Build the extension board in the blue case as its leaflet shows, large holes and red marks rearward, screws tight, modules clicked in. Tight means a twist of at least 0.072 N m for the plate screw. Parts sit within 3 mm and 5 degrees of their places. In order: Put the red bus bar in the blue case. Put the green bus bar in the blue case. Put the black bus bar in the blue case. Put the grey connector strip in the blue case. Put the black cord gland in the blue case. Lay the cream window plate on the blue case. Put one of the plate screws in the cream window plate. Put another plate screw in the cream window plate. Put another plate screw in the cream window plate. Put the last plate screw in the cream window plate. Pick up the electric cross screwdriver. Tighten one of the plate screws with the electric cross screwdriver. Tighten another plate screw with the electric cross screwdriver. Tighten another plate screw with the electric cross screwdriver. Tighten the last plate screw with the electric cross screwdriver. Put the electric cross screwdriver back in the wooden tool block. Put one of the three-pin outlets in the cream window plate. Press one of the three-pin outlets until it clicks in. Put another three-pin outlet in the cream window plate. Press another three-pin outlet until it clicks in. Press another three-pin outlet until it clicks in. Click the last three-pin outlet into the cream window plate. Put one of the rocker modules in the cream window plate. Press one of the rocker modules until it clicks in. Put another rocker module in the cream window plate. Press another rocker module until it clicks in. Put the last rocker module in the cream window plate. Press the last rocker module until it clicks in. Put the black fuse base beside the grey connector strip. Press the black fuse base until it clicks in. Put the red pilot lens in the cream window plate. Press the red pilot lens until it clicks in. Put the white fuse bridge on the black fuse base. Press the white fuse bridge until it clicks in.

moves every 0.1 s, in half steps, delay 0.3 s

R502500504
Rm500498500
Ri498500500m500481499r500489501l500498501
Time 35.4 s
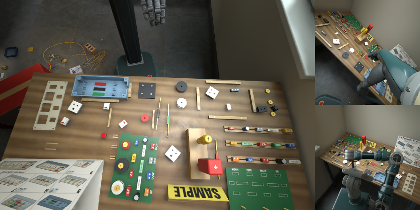C571 R499586367500600501521501402096t515488623i521606624m504606625r487607622l472604602e417544360

Ri496500500m500456485r500458494l502476507
Ri495500500m502444462r502436467l506446496
Rm502458456r503448447l507438468
Ri498500500m502481468r502475456l504461454
Rl502488462
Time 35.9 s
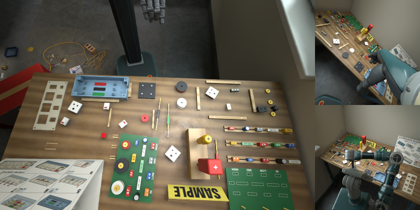C571 R499586367500600501521501402081t515488623i518606624m504562610r488564615l474578609e417544360

Rm500498493
Rm500500495r500501495l501500494
Rr500500498l500500498
R503502505504502498500r500500498l500500499
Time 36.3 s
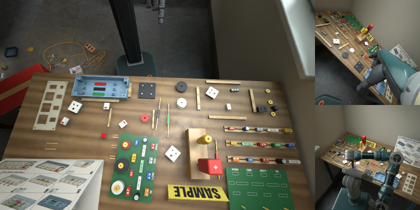C571 R499587367500600501521501402072t515488623i516605624m506543578r490539571l479539562e417544360

R505508511510504493500r500500498
R510512515516506487500r500500498e490510494
R513516520521508485500e487512493
R514518527528512481500r500501499e484516490
